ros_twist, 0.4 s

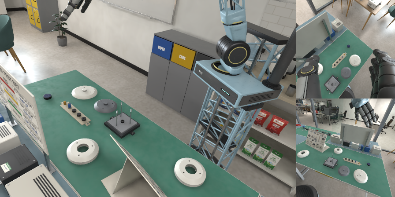R 799 -309 587, 48 -28 -83, -43 -90 6, 152, tips 0 -92 176, 30 90 178, 0 90 178, -30 90 178. Base. Camera 904 725 826, -39 -72 -57, -91 40 12

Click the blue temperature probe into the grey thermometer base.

twist: {linear: {x: 0.000, y: 0.000, z: -0.053}, angular: {x: 0.00, y: 0.00, z: 0.00}}
gripper: {position: 0.152}
thumb: {thumb_x: 0.000, thumb_y: 0.000, thumb_z: 0.000}
index: {index_x: 0.000, index_y: 0.000, index_z: 0.000}
middle: {middle_x: 0.000, middle_y: 0.000, middle_z: 0.000}
ring: {ring_x: 0.000, ring_y: 0.000, ring_z: 0.000}
cmd_vel: {linear: {x: 0.000, y: 0.000}, angular: {z: 0.000}}
